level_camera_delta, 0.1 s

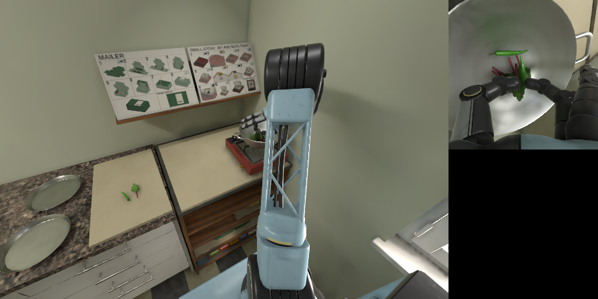R 199 521 795, -44 90 1, -90 -44 4, 6, tips 0 -17 158, 30 113 167, 0 12 161, -30 113 167. Camera 725, 0 63 78, 100 0 0

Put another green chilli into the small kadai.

R500505500500500500501t500499500i500500499m500500499r500500499
